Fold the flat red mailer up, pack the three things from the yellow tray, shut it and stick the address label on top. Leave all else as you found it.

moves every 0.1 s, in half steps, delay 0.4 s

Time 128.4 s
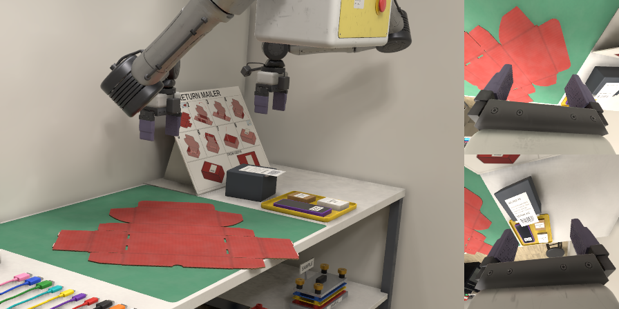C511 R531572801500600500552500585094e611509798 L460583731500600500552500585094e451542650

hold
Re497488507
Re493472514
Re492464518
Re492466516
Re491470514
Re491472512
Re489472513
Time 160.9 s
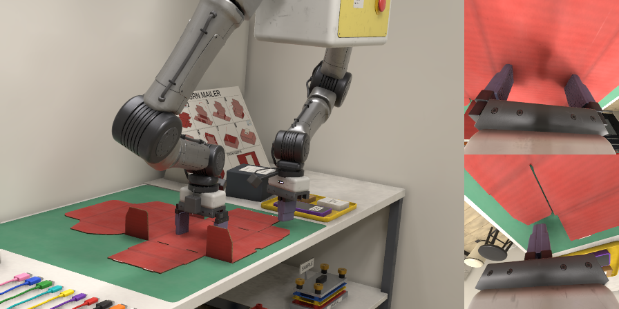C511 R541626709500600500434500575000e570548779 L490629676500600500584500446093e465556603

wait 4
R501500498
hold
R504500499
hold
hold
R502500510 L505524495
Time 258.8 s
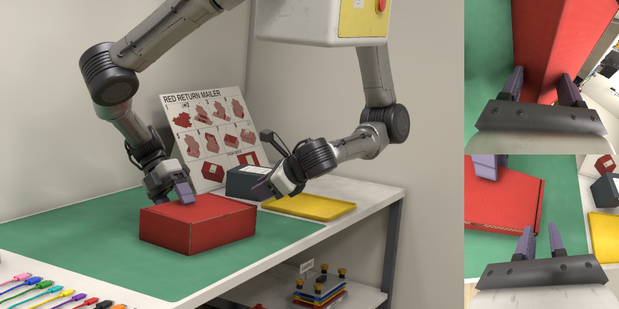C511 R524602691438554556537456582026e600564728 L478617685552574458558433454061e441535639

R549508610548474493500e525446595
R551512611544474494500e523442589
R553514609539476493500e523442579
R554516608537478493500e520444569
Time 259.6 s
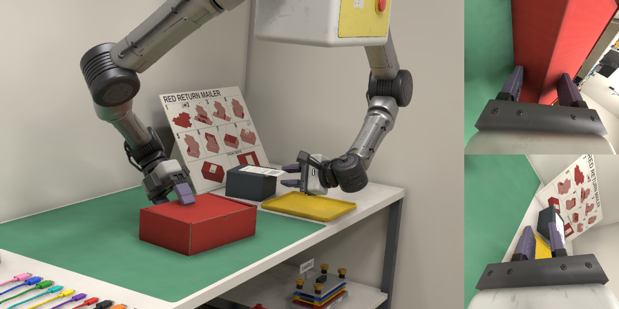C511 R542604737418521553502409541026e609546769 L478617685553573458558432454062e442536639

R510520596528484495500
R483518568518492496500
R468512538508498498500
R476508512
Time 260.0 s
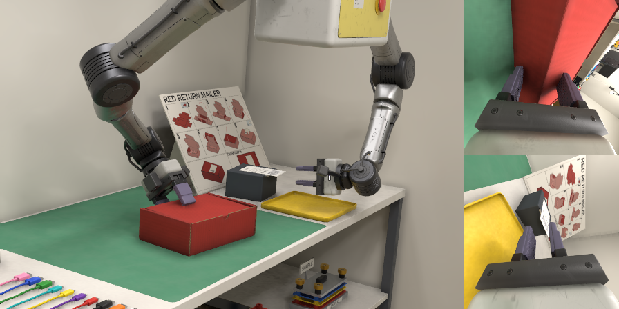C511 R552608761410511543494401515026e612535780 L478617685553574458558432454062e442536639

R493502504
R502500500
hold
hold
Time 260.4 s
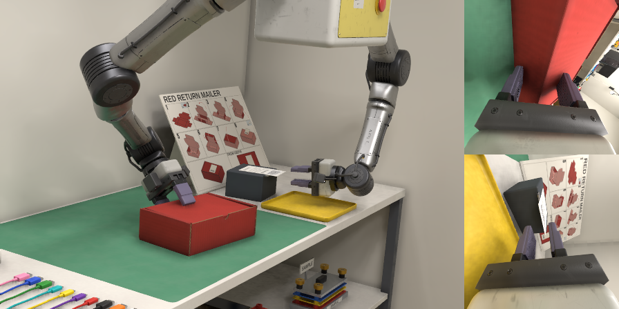C511 R548611773408508539493400503026e609533783 L478617685553573458558432454062e442536639

hold
hold
R503500497
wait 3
R495500503
R485500508
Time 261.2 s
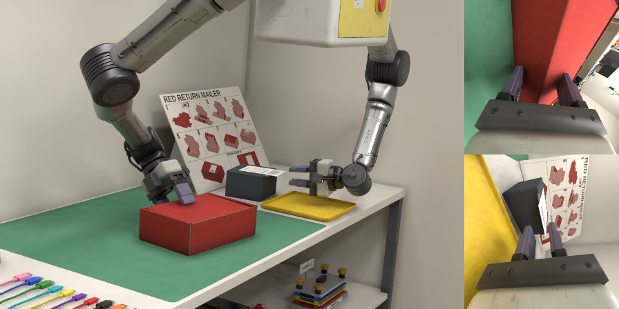C511 R548611773408508539492400503026e609533784 L478617685553573458558432454062e442536639

R470500513
R461500517
R463500517
R472500513e481500509
R487500505
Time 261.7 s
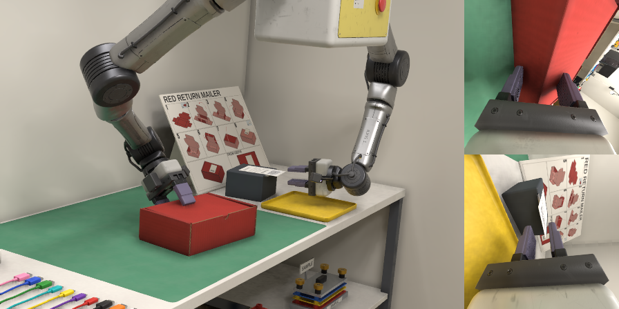C511 R546611774408508539492400503026e609533784 L478617685553573458558432454062e442536639

hold
hold
hold
R500500500500500500474
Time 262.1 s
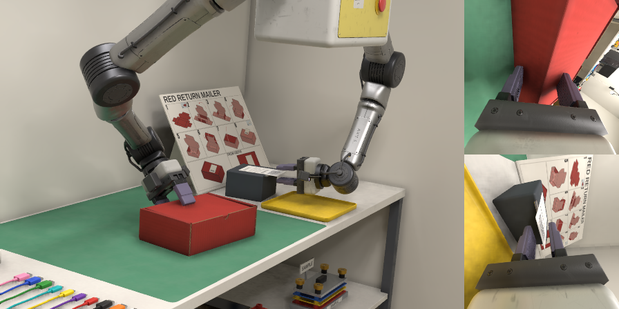C511 R539611777408508539492400503026e605534785 L478617685553574458558432454062e442536639

hold
hold
hold
hold
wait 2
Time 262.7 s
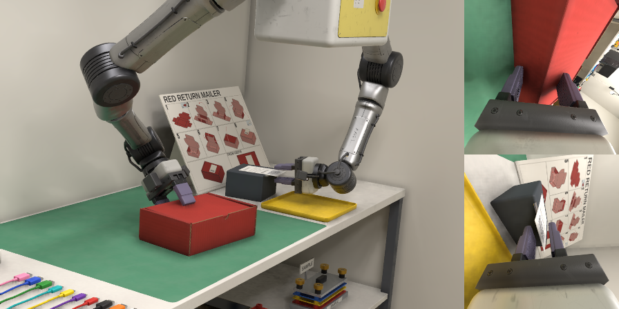C511 R538611777408508539492400503026e604534785 L478617685553573458558432454062e442536639

hold
hold
hold
R502496500497500495500 L503508497503500503504
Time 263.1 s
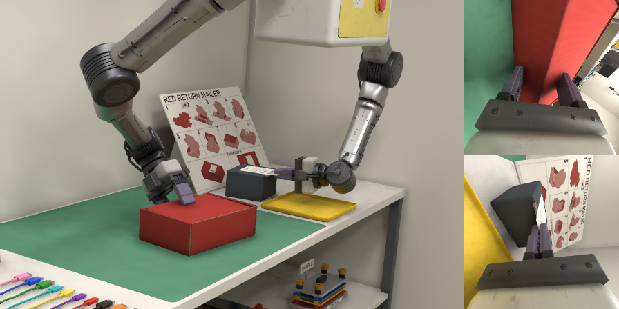C511 R538611777408508539493400503000e604534785 L478617685553573458558432454062e442536639

R502486500496500491500 L503506497
R502474500495500489500 L503504497
R502466500495500487500 L503502497
R504456499495500489500 L500496500
R507448496496500491500 L493482506505500505500
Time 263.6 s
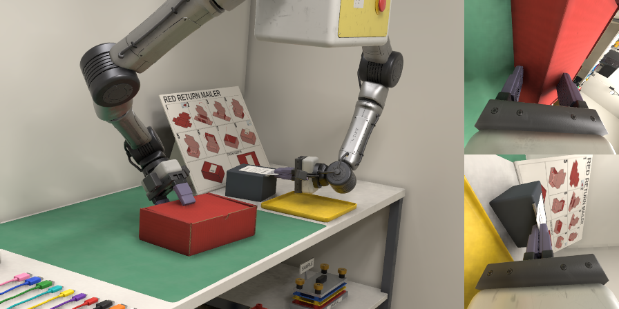C511 R538611777408509539492400504000e605533786 L478617685553574458558432454061e442536639

R521450483497500497500 L479454517514500517500
R530456462500500502500 L476432522521500528500
R515470426501504504500 L493430516530500538500
R491484399501506504500 L516440507537500545500e463452474
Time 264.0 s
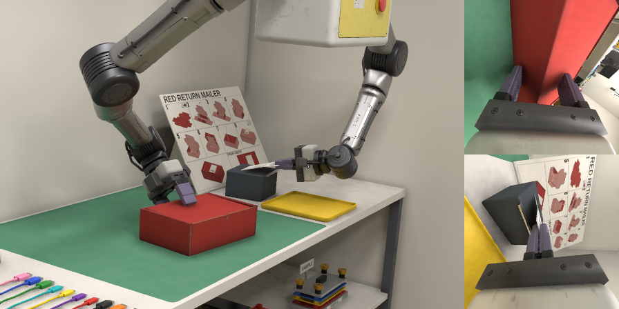C511 R538604777410518539483402507000e608525790 L478617685552574458558433454066e441535639

R470496384500508502500 L534452498538500547500
R460500384500508502500e478580450 L544462496537500545500
R457504389500508502500e470584441 L540472497531500534500
R455504389500508502500e469584431 L528480497520500524500
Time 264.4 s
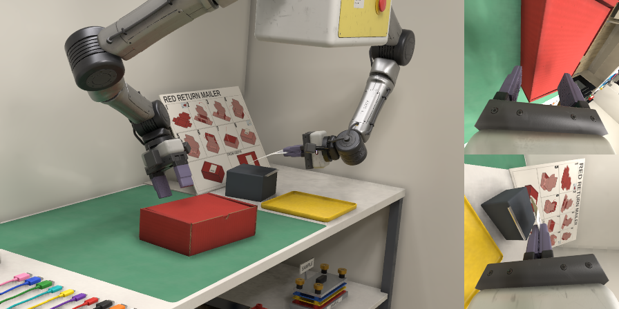C511 R542594769410519540482402508000e613520791 L475605689536589471569454445066e433526634

R455504387500508500500e469582421 L512490499511500514500
R455506387500508500500e465580414
R451506390500508502500e461574406
R449506391500508502500e458568399
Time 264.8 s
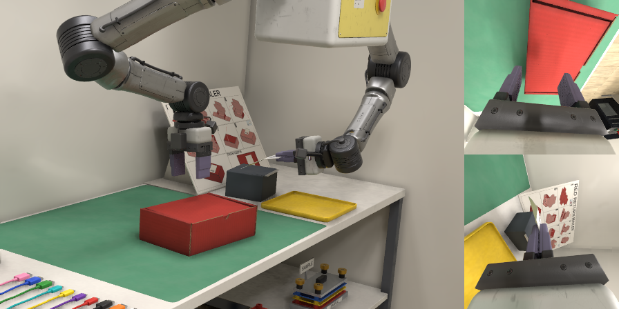C511 R535594745413518545484402508000e609536781 L483596688506600496578493438066e431523631

R447508391500510502500e452560394 L500500500
R444510394502508501500e447554391
R440512395502508501500e443544390
R439512397500508502500e441534389
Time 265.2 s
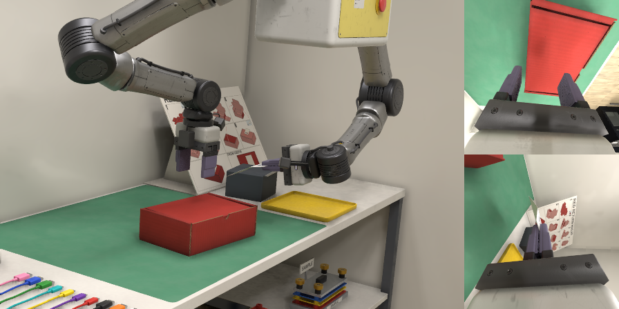C511 R526595721416517551485401509000e601553762 L485595688500600501578501438066e431524632

R440512403500508502500e440524393
R447512414500508500500e444514402
R459508432500506500500
R470506452
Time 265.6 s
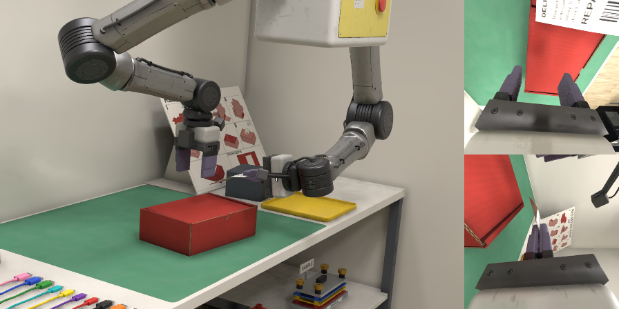C511 R514597697419515557487401508000e591565739 L485595688500600501578500438066e431524632

R486504475
R496500493500500500500
hold
hold
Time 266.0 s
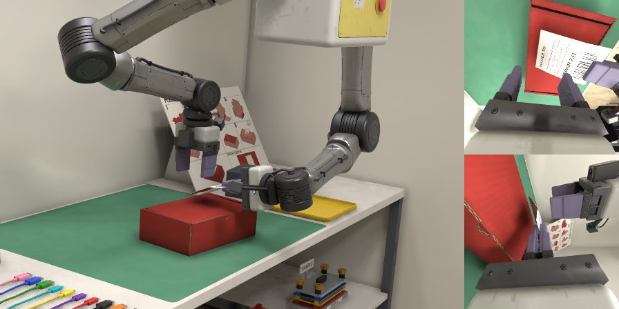C511 R503599678422514562489401509000e579569717 L485595688500600501578500438066e431524632

hold
hold
R498502500
hold
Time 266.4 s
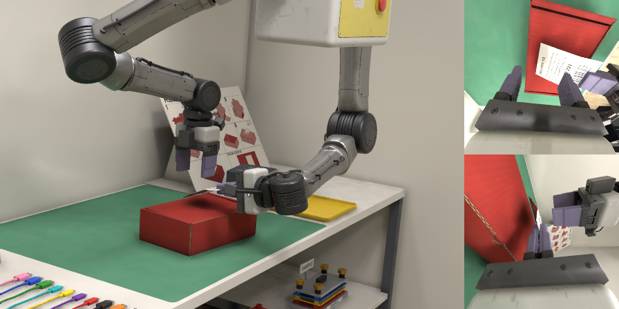C511 R501599675423514562489401509000e577569713 L485595688500600501578500438066e431524632

hold
hold
R499508502498500499500 L500508500500500500460
R499516502497500497500 L500518500500500500460
R498530500497500497500 L500532500498500500460
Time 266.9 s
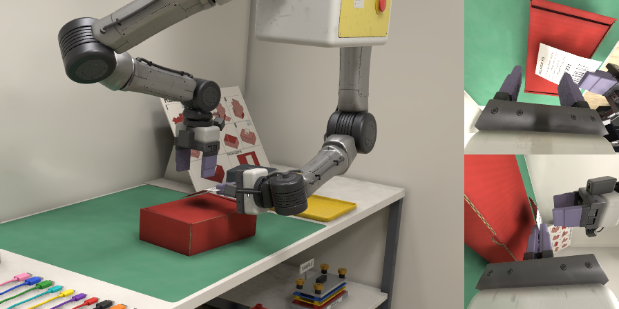C511 R501599675423514562489401509000e577569714 L485595688500600501578500438066e431524632

R500540500497500497500 L500546498
R500540500 L498556499500500500460
R500530500 L498558500502500500460
R500516500 L500546500500500500460
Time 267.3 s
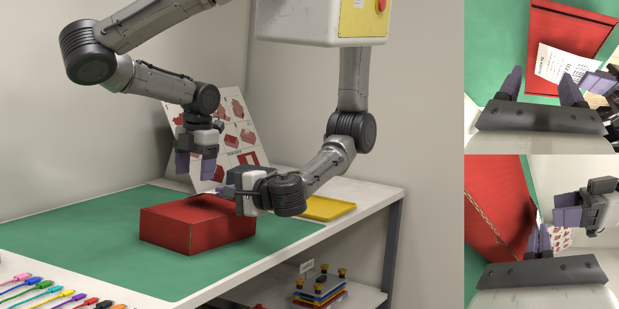C511 R500602676423516562488401510000e577569713 L485597688500600501578500438065e432524632

L500532500500500500466
L500520500
L500512500
hold
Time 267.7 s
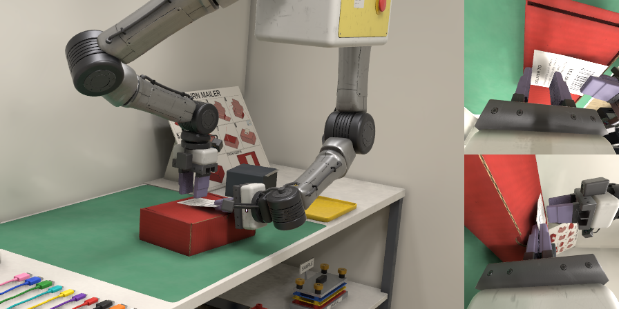C511 R500609675423517562487401511000e576568711 L484609688500600500578500438030e435529631

L510510491
hold
hold
R500498500500500500510
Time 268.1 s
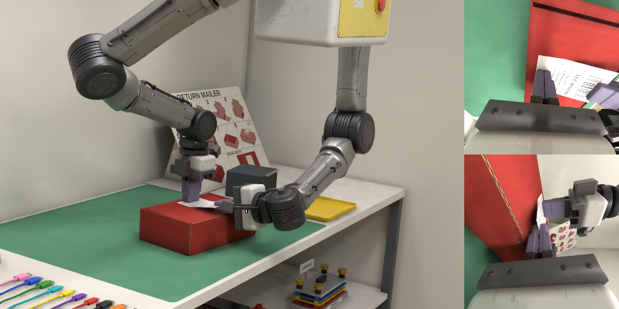C511 R500609676423517562486401511000e576568711 L483612690499600501578502438000e436531632

R500496500500500500509
R502496500
R503496497
R509498494
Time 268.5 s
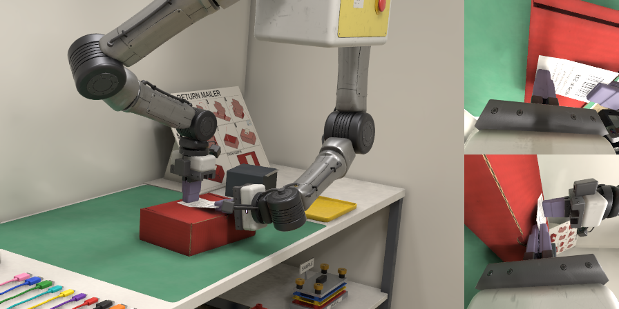C511 R500609676423517562486402511000e576568711 L483612689499600501578502438000e436531632

R516498488
R529496477 L508502492
R541494466 L508494492
R550488457 L519488483
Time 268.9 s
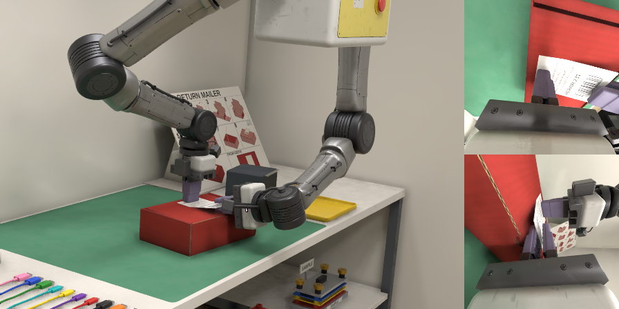C511 R500608676423517562486401511008e576568711 L483612689499600501578502438000e436531632

R553480455e524494480 L526486478
R553468457 L532498472
R550458459e542490478 L533508474
R542454468e550488476 L521514485
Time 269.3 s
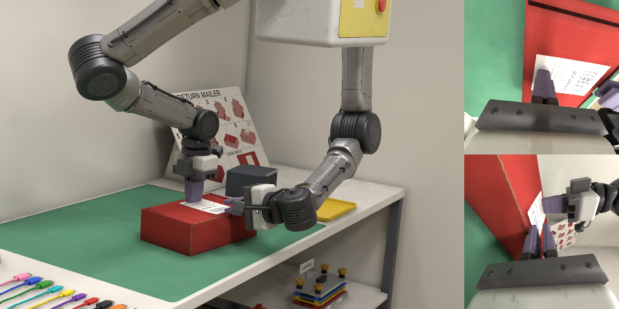C511 R507607670423517562486402511008e579568708 L485611688500600500578500438000e436531631

R529458477e539490483 L509516496
R514474489 L500512500
R503490497 L498510500
hold
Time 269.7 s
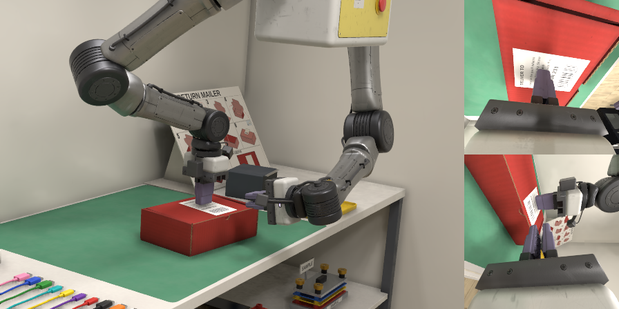C511 R518600661423518561486402511008e586567704 L492611682500600500578500438000e438534629

hold
L498502500e497496507
L500494500
L512488489
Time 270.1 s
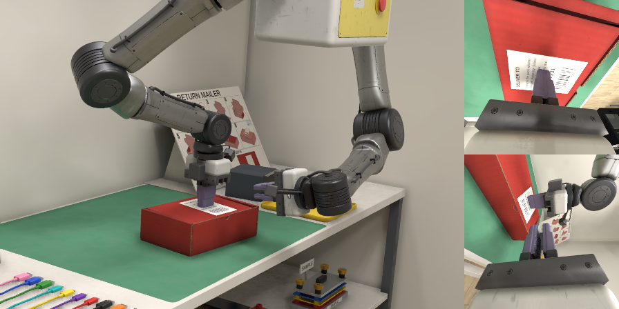C511 R521595659423517562486402511008e591565701 L492612682500600500578500438000e439535629

L527486477
L536498471
L533508474
L519514485
L507516494
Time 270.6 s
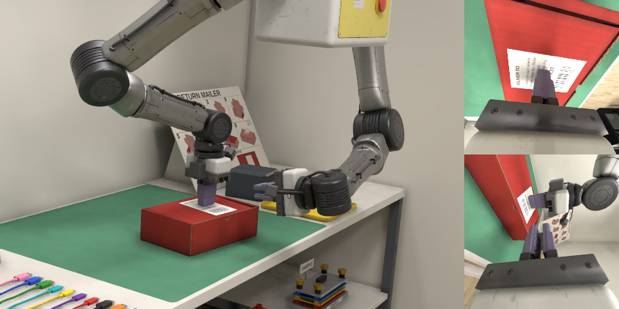C511 R521595659423517562486401511008e591565702 L493611682500600500578500438000e438534629

L500512500
L500510500
hold
hold
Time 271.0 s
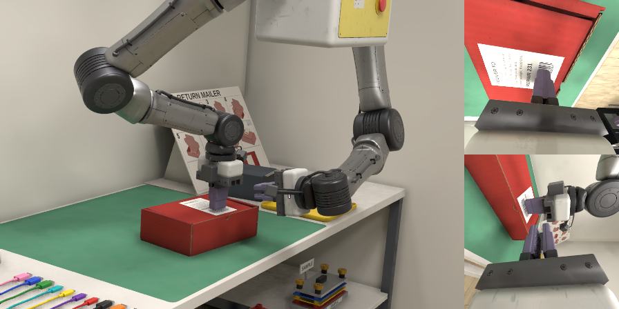C511 R521595659423517562486402511008e591565702 L499612676500600500578500438000e441537627

hold
R500500500500500500540 L500500500500500500540
R500500502500500500540 L498486499500500500540
R500500500500500500540 L495460495500500500540
R500500500500500500540 L489436488500500500540e474468494
R500500500500500500540 L478422474500500500540
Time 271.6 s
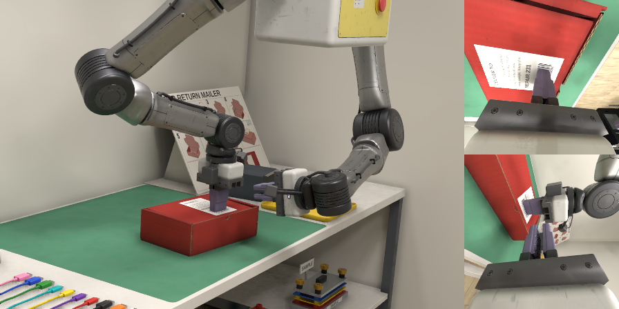C511 R521595659423517562486402511008e591565701 L499612676500600500578500438000e441538627

R500500500500500500540 L466418459500500500540
R500500498500500500532 L462426452498500500540
L462440453498500500540
L471458466500500500537
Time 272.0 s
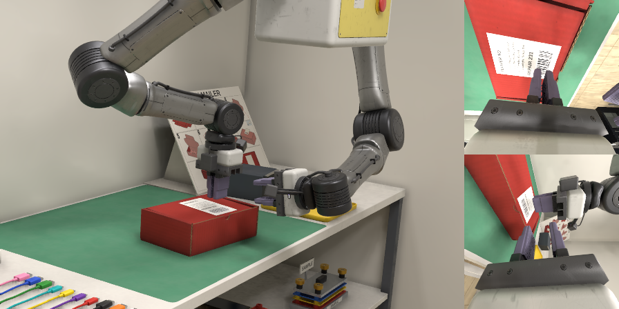C511 R521595659423517562486402511033e591565702 L498602675500600501578501438011e438534626

L480472478
L491486490
hold
L500502500
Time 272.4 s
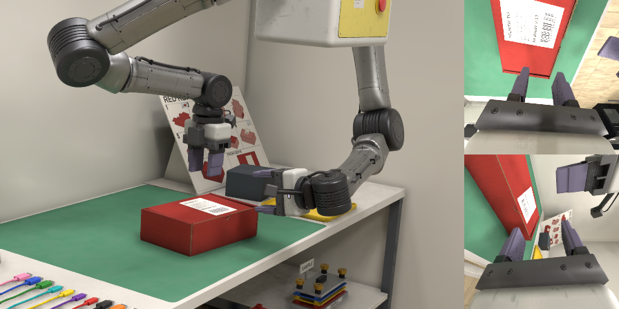C511 R521595659423517562486402511069e591565702 L490588665499600500578501438047e430523615

hold
hold
L500500500
hold
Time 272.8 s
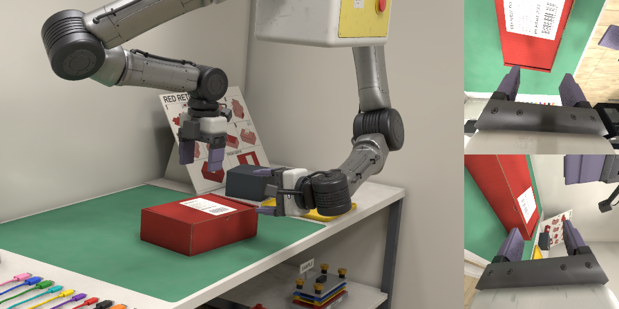C511 R521595659423517562486401511070e591565701 L489585663499600500578501438070e429520611

hold
hold
hold
hold
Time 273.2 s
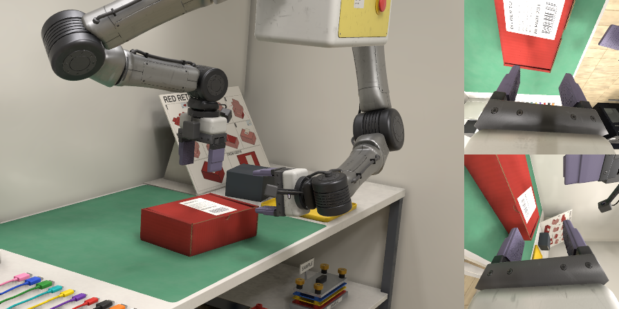C511 R521595659423517562486402511070e591565701 L489585663499600500578501438070e429520611

hold
hold
hold
hold
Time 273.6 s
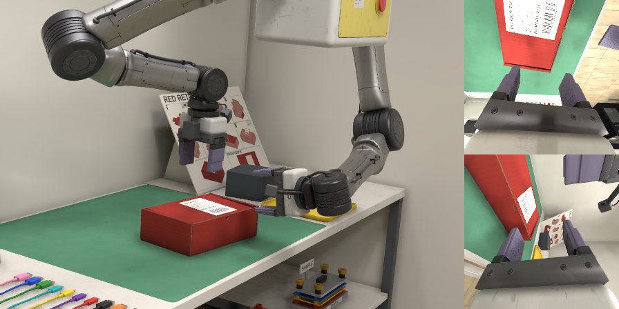C511 R521595659423517562486402511070e591565701 L489585663499600500578501438070e429520611

done
